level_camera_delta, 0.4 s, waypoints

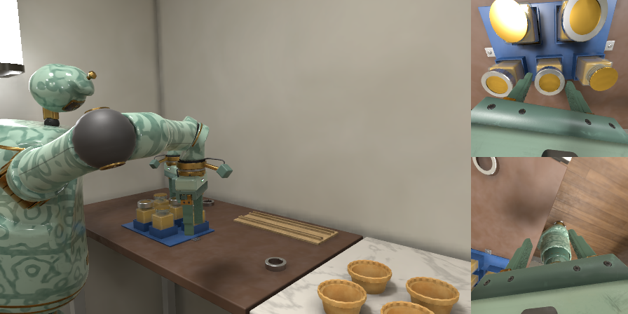R -103 278 823, 0 100 0, -15 0 -99, 72. L -219 328 1272, 0 100 0, -50 0 86, 66. Base. Camera 435, 0 14 99, 100 2 0

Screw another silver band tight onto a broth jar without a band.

R500500500 L501501500500501500453 B500500500
